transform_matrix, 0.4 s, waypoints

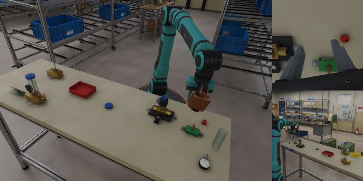R 626 163 119, -15 1 -99, 6 100 1, 48. Base. Camera 1328 -41 620, -82 -10 -57, -15 99 5
matrix: -0.987 0.062 -0.145 0.626 0.061 0.998 0.015 0.163 0.146 0.006 -0.989 0.119; gripper: 0.048
base: 0.000 0.000 0.000

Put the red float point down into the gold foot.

matrix: -0.794 -0.597 -0.117 0.653 -0.590 0.802 -0.094 0.228 0.150 -0.006 -0.989 0.127
